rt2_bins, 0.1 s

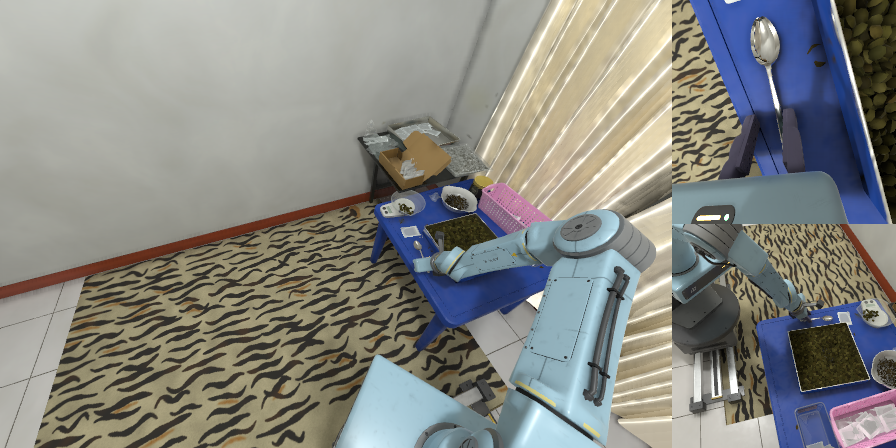R 594 175 16, 42 35 -83, 64 -77 0, 29. Base. Camera 7 223 812, 56 32 -77, 50 -87 0

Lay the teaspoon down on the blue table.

0 128 127 128 128 128 128 154 128 128 128
